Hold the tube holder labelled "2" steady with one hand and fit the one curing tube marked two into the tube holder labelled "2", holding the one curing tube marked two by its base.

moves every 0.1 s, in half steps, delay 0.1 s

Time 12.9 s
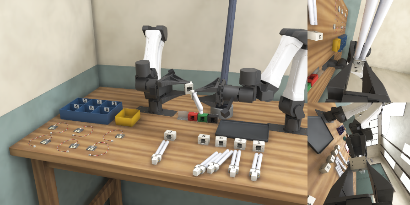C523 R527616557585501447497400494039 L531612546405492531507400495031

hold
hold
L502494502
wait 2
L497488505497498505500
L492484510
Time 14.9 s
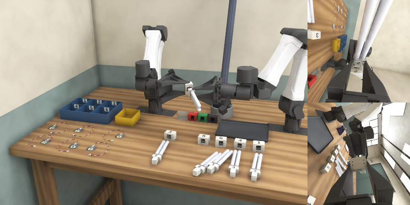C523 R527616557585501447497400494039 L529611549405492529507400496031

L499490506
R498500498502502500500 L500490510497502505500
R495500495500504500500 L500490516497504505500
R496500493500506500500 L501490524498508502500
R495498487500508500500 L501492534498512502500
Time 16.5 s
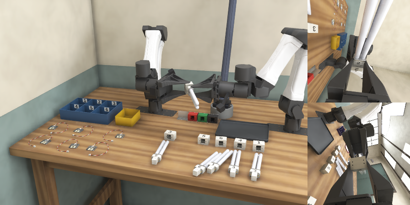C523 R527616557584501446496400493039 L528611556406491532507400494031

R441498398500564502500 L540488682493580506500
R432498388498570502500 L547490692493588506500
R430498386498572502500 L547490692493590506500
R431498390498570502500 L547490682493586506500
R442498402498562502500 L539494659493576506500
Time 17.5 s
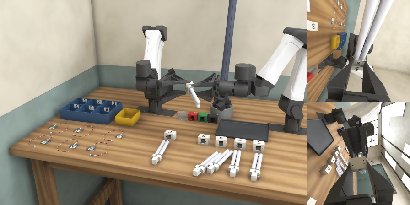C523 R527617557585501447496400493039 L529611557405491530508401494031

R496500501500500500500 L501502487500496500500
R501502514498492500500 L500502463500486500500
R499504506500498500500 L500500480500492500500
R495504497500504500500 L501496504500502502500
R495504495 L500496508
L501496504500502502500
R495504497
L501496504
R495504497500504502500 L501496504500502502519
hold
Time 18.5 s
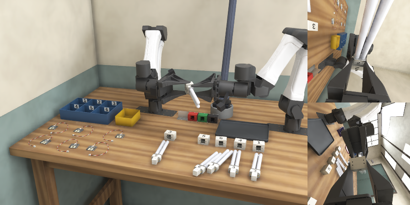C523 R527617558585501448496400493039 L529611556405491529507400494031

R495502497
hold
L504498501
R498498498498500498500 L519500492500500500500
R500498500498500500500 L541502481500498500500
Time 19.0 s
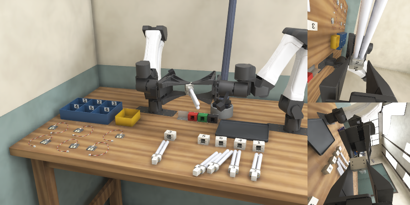C523 R527617558585502447497400491039 L529611556405491529508401494050

R502502498498502509500 L566504463502496500500
R502508491498504521500 L577508452506492499500
R503516487499504531500 L566514446516486497500
R504522489500506539500 L546516447525480494500
R502526491503506540500 L526514449534478495500
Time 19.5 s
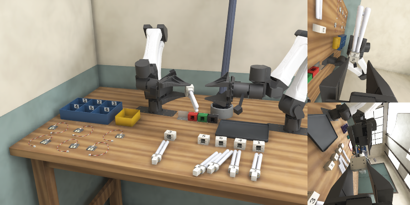C523 R528619557584511446507401491039 L542612547403490523508401490050

R502526489503506542500 L516506451534476497500
R501528487503506542500 L510504453534476497500
R501528485505506542500 L506506454534476495500
R499528486505506540500 L500508455534474495500
R498526484503506540500 L498510455534474495500
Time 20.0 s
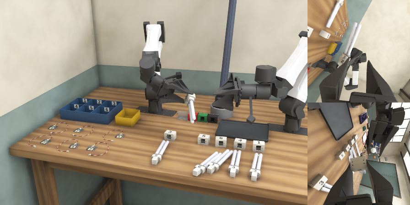C523 R528628555572541444539409484039 L546615536400492502507407465050

R497526486503506540500 L498510453534474495500
R497524484503506540500 L497512458533476493500
R497522484503506540500 L497512458533474493500
R496522482503506542500 L499512457533472493500
R496520482503506542500 L497512458532472495500
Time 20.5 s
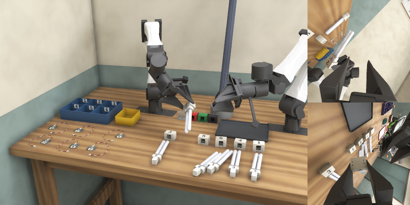C523 R527635552551564443565428477039 L546617526402499481512419443050

R496520480501506541500 L497512458532474495500
R496520480500508539500 L495512460531476493500
R498520480502508538500 L495512460531474493500
R499520478503508540500 L494514462531474493500
R499520478503508540500 L494516462531474493500
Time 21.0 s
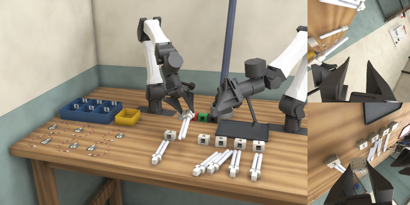C523 R526642548520580444585457469039 L545620516409513460524436426050

R500522480503506540500 L494516462531474493500
R500526480502506538500 L491516461531472493500
R501534477502508538500 L488518464529472494500
R502544479504508538500 L486518464529474494500
R500554484503506530500 L484520467531474493500
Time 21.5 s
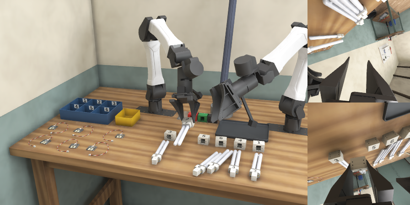C523 R525649545493584446592485464039 L543624508419527449536453419050

R500558490500504518500 L484520465531474493500
R498550492498502509500 L481524467529474494500
R499540496 L481528469529474494500
R500528498 L479530472529472494500
R500520498 L477532470531472493500
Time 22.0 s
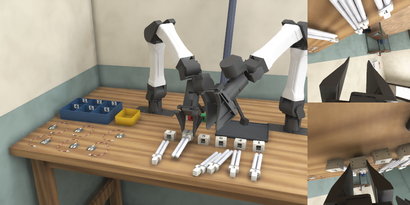C523 R525661543479583448592499461039 L538630501433546442551473419050

L475532471531474493500
L473534471531474493500
R498506502 L474536473529474492500
L472538474529474492500
L474538473531474491500
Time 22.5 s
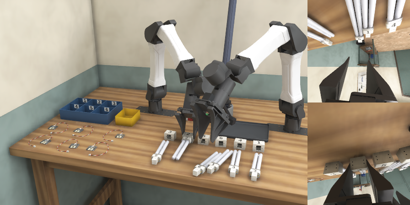C523 R525662542479583447592498461039 L532637495446562443565488425050

L474536475531474493500
L479532478527478494500
L482528482521482493500
L486522485517486494500
L490518490513490495500
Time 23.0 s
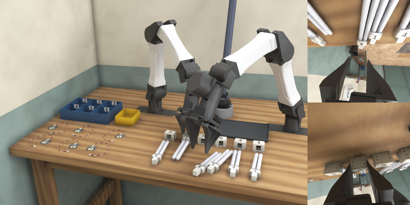C523 R525662542479583447592498461039 L526644490459576450577500437050

L494512493508492498500
L497508497504496499500
hold
hold
R498506502500500502510
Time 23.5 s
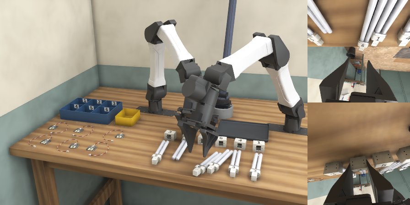C523 R525662542479583447592498461039 L524646488462579452580503441050

hold
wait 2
L502506498
R498502502 L500518492502498500500
R499494504 L497534484
R502478510 L496552482502496500500
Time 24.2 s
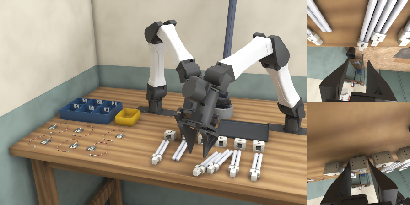C523 R525662543479583448592499462049 L524648487462579452581503441050

R505456513500500502526 L497562486
R505432515 L500562492503498497500
R502418520 L502552498
R492414530 L502538500
R486418538 L502526500
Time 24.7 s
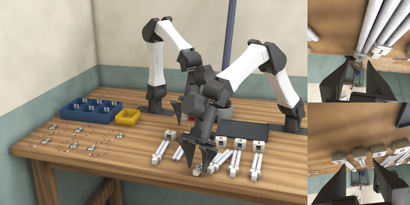C523 R526650547479583448592500462075 L523659485464580452582503442050

R480430539 L502518498500500500500
R481444533
R486464521 L502512502
hold
hold
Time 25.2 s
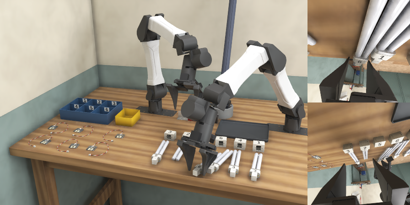C523 R522638554479583449592500462075 L523661485463579452581503442050

hold
L508504508498502498491
L512500518496504499500
L515498513
L508496508498502498500
hold
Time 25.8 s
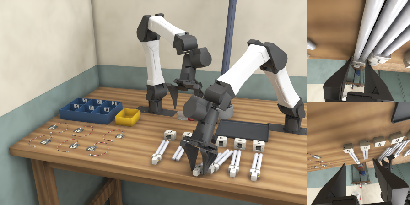C523 R522638554479583449592500462075 L525661487463579451581501441041

hold
L500494502
L500494502500502500460
hold
hold
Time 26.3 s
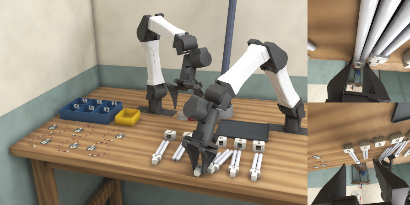C523 R522638554479583449592500462075 L525662487463579451581501441031

hold
L500492502
L500490502
L497482505500498500500
L493466508500490502500
L488460513499480504500
L487470517499472504500
L486484521500470502500
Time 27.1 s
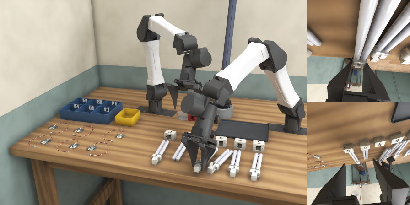C523 R522638554479583449592500462075 L524658490468580448587502450031

L486490520501468504500
L487500517499470504500
L491512514498474502500
L494524511500482500500
L495528507500490500500
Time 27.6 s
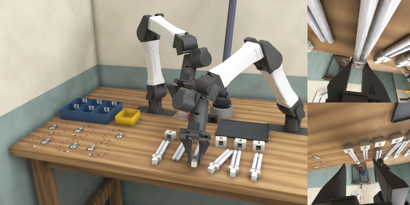C523 R522638554479583449592500462075 L522658494478579443595504469031

L498524502
L500516502500498500500
L498512502
L500508500
hold
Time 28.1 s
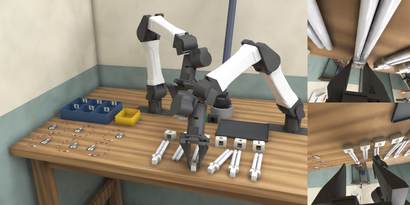C523 R522638554479583449592500462075 L522661494479579443596504472031

hold
L500510502
L500512500500498498517
L500512500
hold
L500508500500500500500
hold
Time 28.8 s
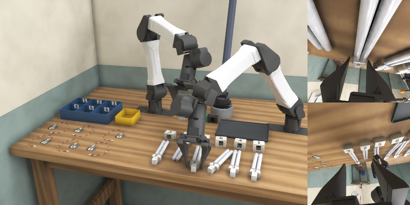C523 R522638554479583449592500462075 L522662494480579442596504472048

L497504505
L499496506
L501474506
L506448511500500500527
L523416513
L544398513
L564402512
L580420511
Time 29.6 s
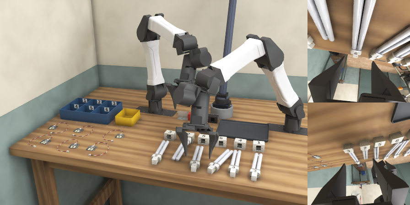C523 R522638554479583449592500462075 L528647497480579442596504472075

L582444509
L570460509
L544478507
hold
hold
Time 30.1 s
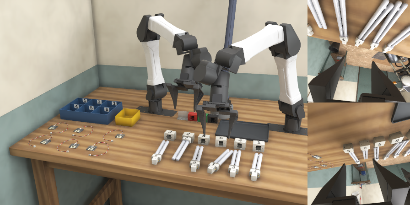C523 R522638554479583449592500462075 L542636498480579442596504472075

hold
hold
hold
hold
hold
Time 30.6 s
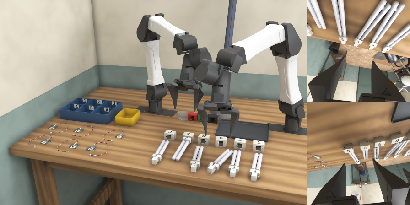C523 R522638554479583449592500462075 L542636498480579442596504472075

hold
hold
hold
hold
hold
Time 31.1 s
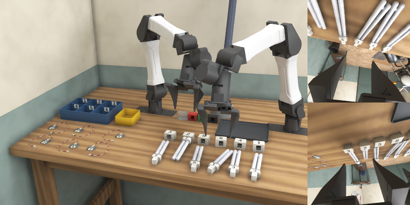C523 R522638554479583449592500462075 L542636498480579442596504472075

done
